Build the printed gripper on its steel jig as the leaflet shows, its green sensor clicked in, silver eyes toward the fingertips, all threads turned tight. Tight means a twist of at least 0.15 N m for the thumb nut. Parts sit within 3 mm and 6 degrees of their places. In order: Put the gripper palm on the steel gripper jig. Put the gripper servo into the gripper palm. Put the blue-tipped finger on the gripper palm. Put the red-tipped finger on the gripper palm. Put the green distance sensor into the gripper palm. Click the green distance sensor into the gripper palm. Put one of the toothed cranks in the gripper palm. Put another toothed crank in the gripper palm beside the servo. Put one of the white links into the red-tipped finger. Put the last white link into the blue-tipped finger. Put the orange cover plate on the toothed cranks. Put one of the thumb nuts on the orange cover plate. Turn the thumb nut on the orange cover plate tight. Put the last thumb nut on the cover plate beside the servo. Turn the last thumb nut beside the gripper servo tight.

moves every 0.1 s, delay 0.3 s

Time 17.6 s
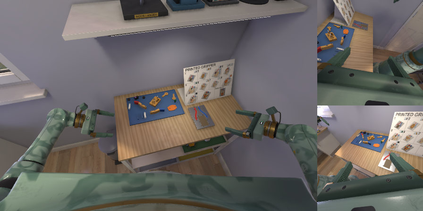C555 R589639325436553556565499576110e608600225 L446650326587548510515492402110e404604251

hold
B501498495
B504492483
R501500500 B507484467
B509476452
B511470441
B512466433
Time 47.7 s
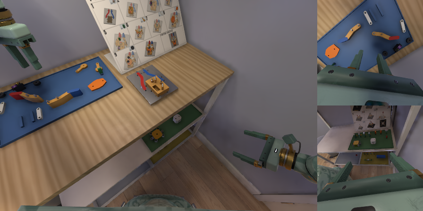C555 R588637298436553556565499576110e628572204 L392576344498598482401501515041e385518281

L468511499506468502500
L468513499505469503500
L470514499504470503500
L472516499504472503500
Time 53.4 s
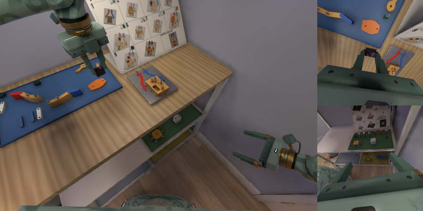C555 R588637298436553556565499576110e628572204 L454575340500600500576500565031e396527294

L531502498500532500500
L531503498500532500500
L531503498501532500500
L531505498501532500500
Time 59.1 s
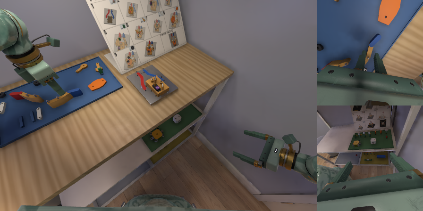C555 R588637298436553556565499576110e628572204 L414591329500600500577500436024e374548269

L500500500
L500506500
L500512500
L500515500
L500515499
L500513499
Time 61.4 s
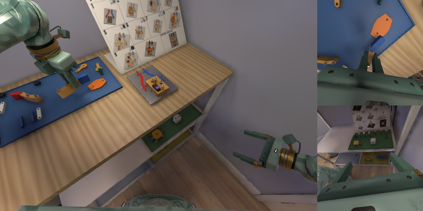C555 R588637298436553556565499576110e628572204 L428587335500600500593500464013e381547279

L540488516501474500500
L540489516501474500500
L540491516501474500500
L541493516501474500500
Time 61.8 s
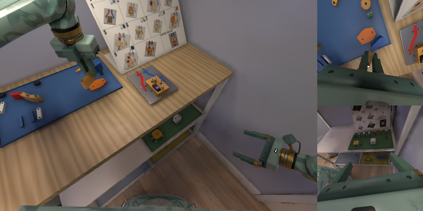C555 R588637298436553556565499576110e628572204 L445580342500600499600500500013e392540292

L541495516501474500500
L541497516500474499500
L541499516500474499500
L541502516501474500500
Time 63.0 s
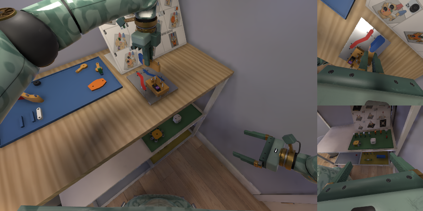C555 R588637298436553556565499576110e628572204 L495585361499600499546501589013e443532309

L500509499
hold
hold
hold
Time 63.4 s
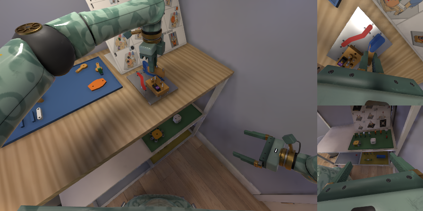C555 R588637298436553556565499576110e628572204 L497594362500600499540501592013e448538309

L499502500
L498505500501500500500
L498505499
L499504499
L499503500
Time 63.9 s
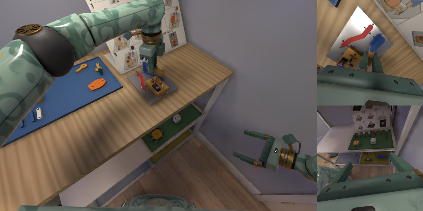C555 R588637298436553556565499576110e628572204 L497595362500600499540501592013e448538309

L500504500
L500504500
L500504500
hold
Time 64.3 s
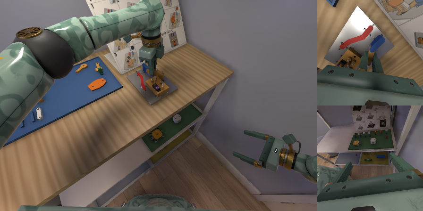C555 R588637298436553556565499576110e628572204 L497597362500600500540500592013e447540309

hold
L500500500500500500510
L500499500500500500507
hold
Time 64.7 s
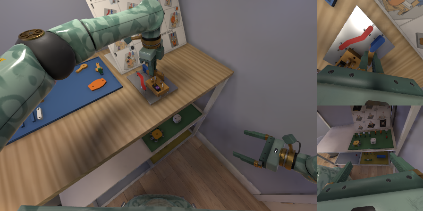C555 R588637298436553556565499576110e628572204 L497598362500600500540500591013e447540309

L500497499
L500491499
L498483499
L489475497501500502500
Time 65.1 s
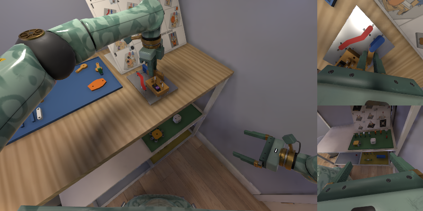C555 R588637298436553556565499576110e628572204 L497598362500600500540500591020e447540309

L478470494502499504504
L464472490502499506500
L451477487503500508500e454479495
L444482485503500509500e452479492
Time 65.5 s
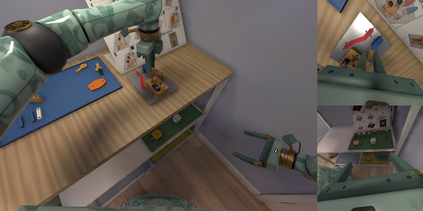C555 R588637298436553556565499576110e628572204 L494590361498600501540500591020e445537309

L442486483503499510500
L441490483503499510500
L441492484503499510500
L440494484503499510500
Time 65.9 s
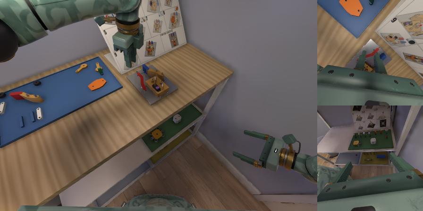C555 R588637298436553556565499576110e628572204 L470581355485599507539499592024e422527306

L440496483503499511500
L440498483503499511500
L440499484503499511500
L440500484503499510500
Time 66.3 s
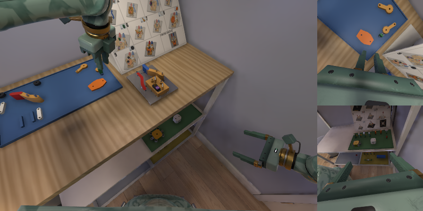C555 R588637298436553556565499576110e628572204 L449578350473596512539499592024e408524300

L440502484503499510500
L440503484504499511500
L441504484504499511500
L441506484503499511500
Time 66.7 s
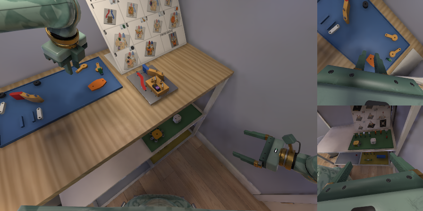C555 R588637298436553556565499576110e628572204 L424578343460590517538500593024e392523290

L442508484503499510500
L446510485503499510500
L451511486503499509500
L461513489503500507500
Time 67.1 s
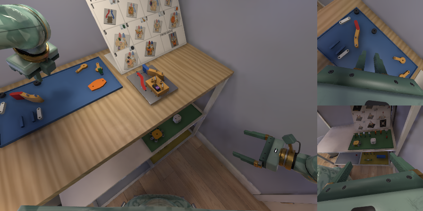C555 R588637298436553556565499576110e628572204 L399580337447582521537500593024e378528276

L470514492502500506500
L481513495501500504500
L490511497
L496507498
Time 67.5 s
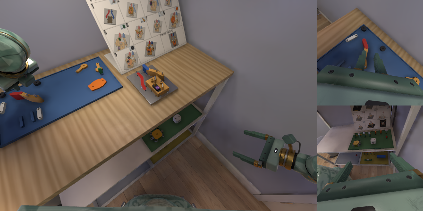C555 R588637298436553556565499576110e628572204 L380586332438575524536500593024e370534263

hold
hold
hold
L500505500501500501500
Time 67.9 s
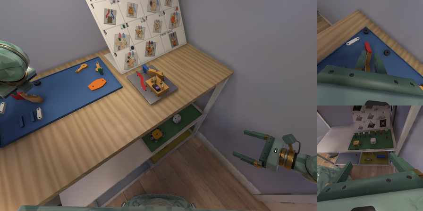C555 R588637298436553556565499576110e628572204 L376590331436573524536501593024e369536260

L500512500
L500516500
L501515500
L501512500
L500509500
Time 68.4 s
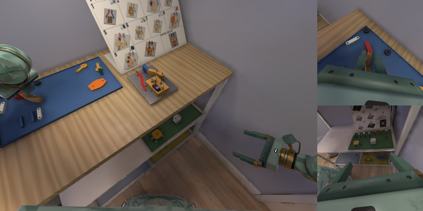C555 R588637298436553556565499576110e628572204 L376593331435572525536500593024e369537261

hold
L500501499
hold
L500500499500500500476
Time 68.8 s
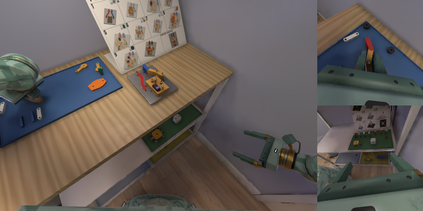C555 R588637298436553556565499576110e628572204 L376598331435572525536500593024e370538262

hold
hold
hold
L502496500500501500500
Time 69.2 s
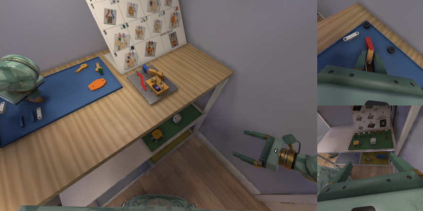C555 R588637298436553556565499576110e628572204 L376598331435572525536500593014e370538262

L505489501
L513483503500503500500
L525481505500507500500
L536483508500511500500
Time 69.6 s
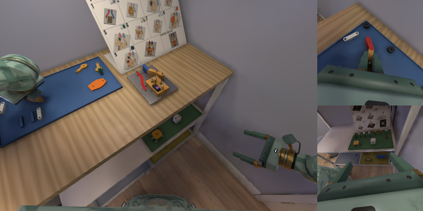C555 R588637298436553556565499576110e628572204 L377597331436572525537500593013e370538261

L546485510500513500500e510490521
L552486512500514500500e514491526
L554488512500515500500e517493528
L555491512500516500500e518494528
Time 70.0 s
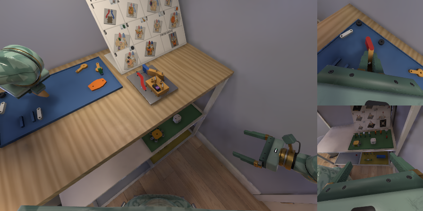C555 R588637298436553556565499576110e628572204 L388590334439572533547500588013e371537264

L556494512500516500500
L556494513500516499500
L556496513500516499500
L556497512500516499500
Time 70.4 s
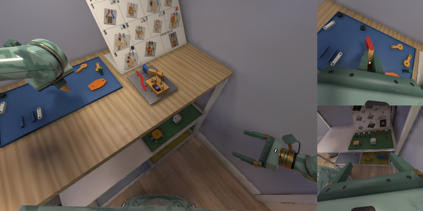C555 R588638298436553556565499576110e628572204 L412586339447572546566500575013e378533276

L556498512500516500500
L556499513500517500500
L556500513500517499500
L556501512500516499500
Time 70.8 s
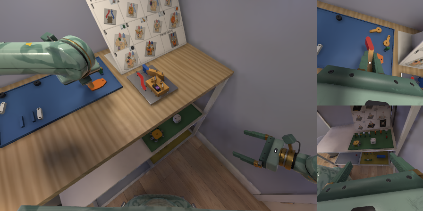C555 R588638298436553556565499576110e628572204 L435584344459572556581500558013e388532288

L557503512500516500500
L554506512500516500500
L550508512501515499500
L543510510501513499500
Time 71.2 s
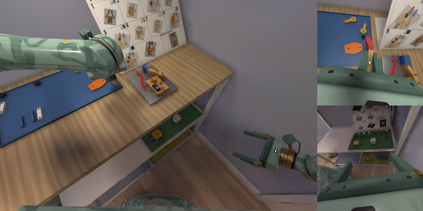C555 R588638298436553556565499576110e628572204 L459585349473573563593501538013e402533298

L534512507500511499500
L524512505500508500500
L513512503
L505509502501502499500
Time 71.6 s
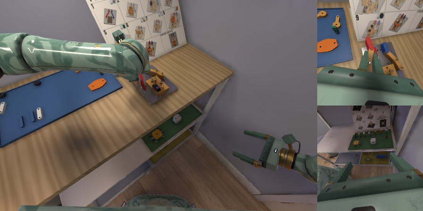C555 R588638298436553556565499576110e628572204 L479588354487573567598501519013e415538304

L502505500
hold
hold
L500502500
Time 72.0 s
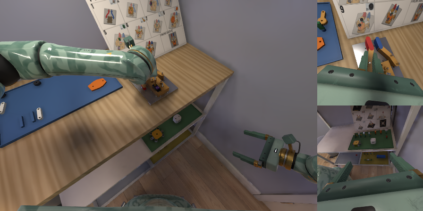C555 R588638298436553556565499576110e628572204 L485593355491573568599500513013e419542306

L500504501499500501500
L500505500
L500504500
L500504500
L500504499
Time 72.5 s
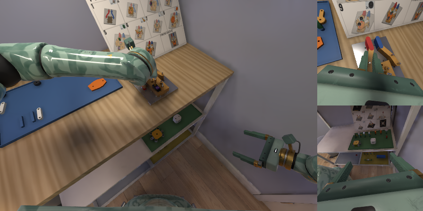C555 R588638298436553556565499576110e628572204 L485594355491573568599501512013e419543306

L500504499
L500504499
hold
hold
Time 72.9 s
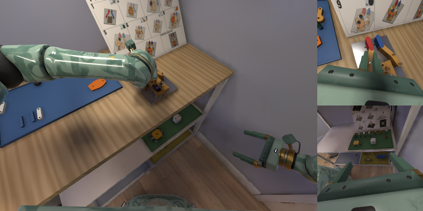C555 R588638298436553556565499576110e628572204 L485596355491573568599501513013e419544306

L500500500499500499510
L499499500499500499507
hold
L500497499
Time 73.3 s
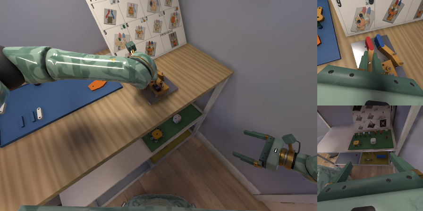C555 R588638298436553556565499576110e628572205 L485597355491572568599501513013e420544306

L500490499
L498482500500499500505
L488475503500496500500
L476472506501492501500
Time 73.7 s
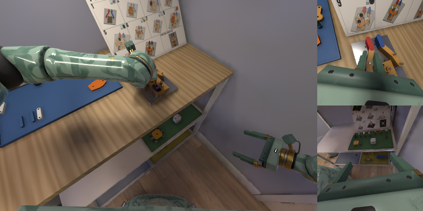C555 R588638298436553556565499576110e628572204 L485596355491573568599500513020e419544306

L461477510501486501500e484481495
L450485512501482500500e479485492
L444492514502481500500
L443498514502481501500
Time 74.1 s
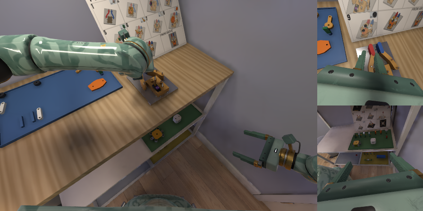C555 R588638298436553556565499576110e628572204 L480587356487572568598500518025e416539305

L446503514501481501500
L451506513501482501500
L459509510501485501500
L468510507501489501500
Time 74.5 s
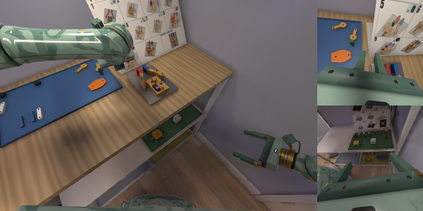C555 R588637298436553556565499576110e628572204 L458583362470571564590500543025e407535301

L479511504501493501500
L488510502501496501500
L495506501
hold
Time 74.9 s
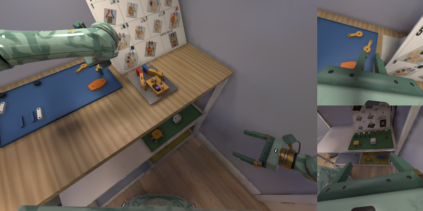C555 R588638298436553556565499576110e628572204 L440587367456570556578500562025e403536299

L500499500500500500500
hold
L500500500
L500504499500501500500
L500509499500502500500
L500512500500502500500
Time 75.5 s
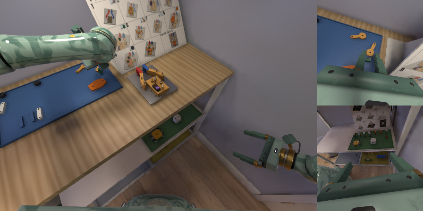C555 R588638298436553556565499576110e628572204 L437590368453569555576500565025e403538299

L500513500
L500510500
L500508499
hold
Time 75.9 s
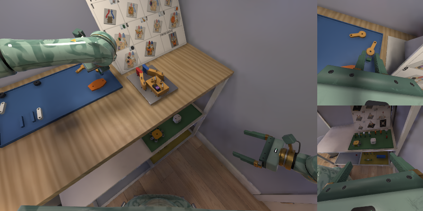C555 R588638298436553556565499576110e628572204 L437593368454569556577500564025e402540299

L500501499500500500475
L500499500
hold
hold
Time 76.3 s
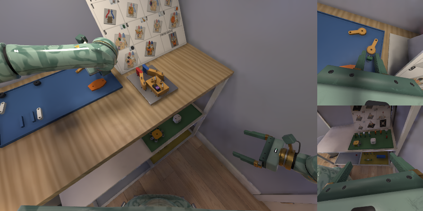C555 R588638298436553556565499576110e628572204 L437597368454569556577500563025e403542299

hold
L500494499
L502488499
L508484498
L516483496
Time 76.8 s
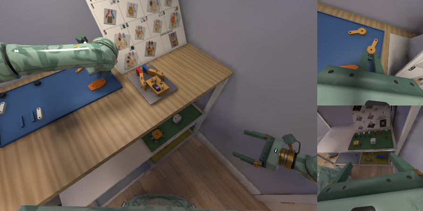C555 R588638298436553556565499576110e628572204 L437597368454569556577500563014e403542299

L529482493500501500500
L540481489e526485513
L551482487500501500500e535483515
L557484485e543484516
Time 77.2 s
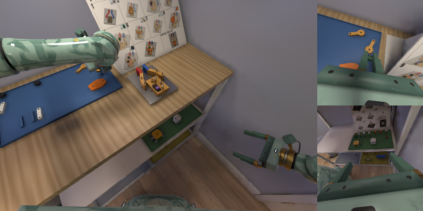C555 R588638298436553556565499576110e628572204 L440591367454569556578500563014e404539300

L560488485500501500500e548486514
L560491485
L557495485500501500500
L553501486
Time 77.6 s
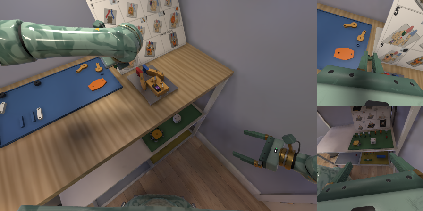C555 R588638298436553556565499576110e628572204 L460584362455569557579500562014e418533306

L544508489500502500500
L533512491
L519514494
L509513497
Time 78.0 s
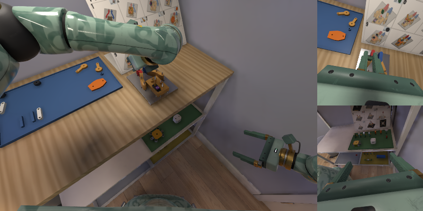C555 R588638298436553556565499576110e628572204 L484582356455569557579501561014e440529309

L503508499
hold
hold
hold
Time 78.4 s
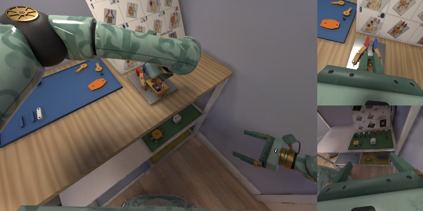C555 R588638298436553556565499576110e628572204 L494587353456569558580501560014e449532309

L499503500500500499500
L499506500
L499506500
L500504499500501500500
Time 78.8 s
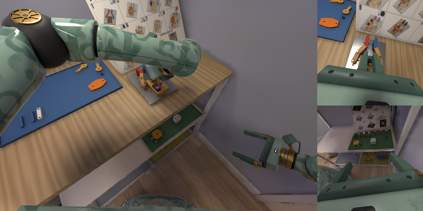C555 R588638298436553556565499576110e628572204 L494588353456569558580501560014e449533309

L500503499
L500504499
L500504500
L500503500
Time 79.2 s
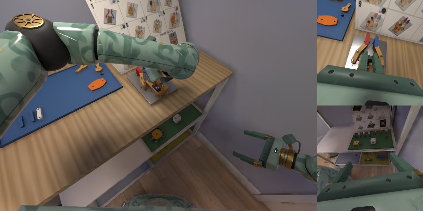C555 R588638298436553556565499576110e628572204 L494591353457569558580500559014e448534309

hold
hold
L500500499500500500510
L500500499500500500507
hold
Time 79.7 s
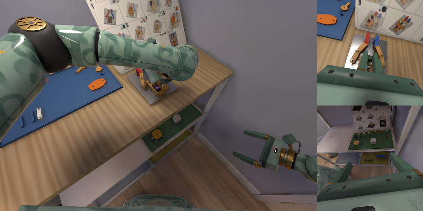C555 R588638298436553556565499576110e628572205 L494592353457569558581500559014e449535309

L499499500499500499500
L499499500496500497500
L500500499493500495500
L500500499489500492500
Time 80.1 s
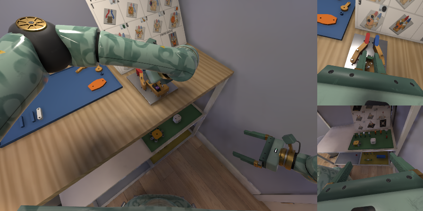C555 R588637298436553556565499576110e628572204 L494592353457569558581500559021e448535309

L500500499484500488500
L500501499480499485500
L501502498478499484500
L501502498478500484500
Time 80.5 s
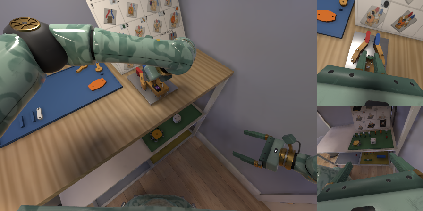C555 R588638298436553556565499576110e628572204 L494592353462577551581500559021e445536309

L501501498480500484500
L500501499483500486500
L501501499486500490500
L501500499490500493500
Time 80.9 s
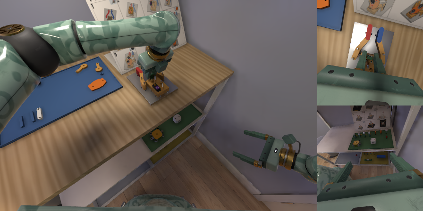C555 R588638298436553556565499576110e628572204 L495593352481595523580501560021e439539309

L501500499494500495500
L500500499497500497500
hold
hold
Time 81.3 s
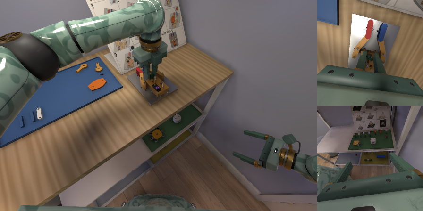C555 R588638298436553556565499576110e628572204 L495593352497600502580501560021e437542309

hold
L499499499501501500479
hold
hold
L500500500
